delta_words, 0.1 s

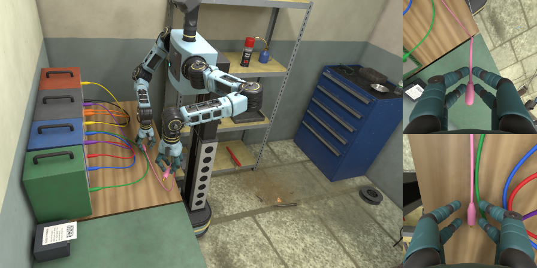R -186 1028 1215, 0 100 1, -91 1 -41, 29, tips 19 -23 131, 19 23 131, -19 23 131, -19 -23 131. L -29 757 785, 0 100 0, 98 0 -21, 2, tips 19 10 129, 19 -8 130, -19 -13 131, -19 14 132. Base. Camera 1916, 8 60 80, 99 -13 0

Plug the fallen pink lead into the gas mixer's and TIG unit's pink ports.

R right 11 down 16 away 4 tipnear 1 close 1t500500500i500500500m500500500r500500500 L right 0 close 2t500490495i500517491m500522490r500476488 B500500500
